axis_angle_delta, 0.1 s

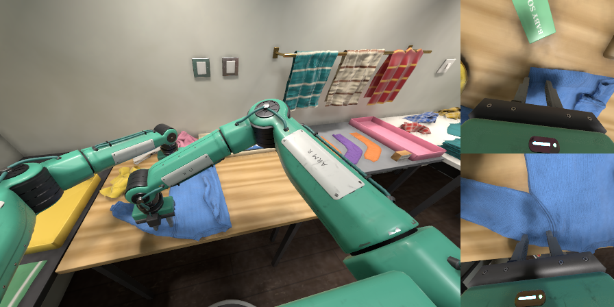R 447 157 810, 0 0 -100, 5 -100 0, 39. L 708 126 811, 1 0 -100, 6 -100 0, 34. Base. Head -12 38. Camera 140 -16 1341, 76 -16 -62, -21 -98 0

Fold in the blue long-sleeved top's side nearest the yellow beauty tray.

right position: 0.0 0.0 -1.2; rotation: -0.08 0.14 0.99 0.5
left position: 0.0 0.0 -1.2; rotation: -0.05 1.00 0.04 0.5
base: 0.0 0.0 0.0
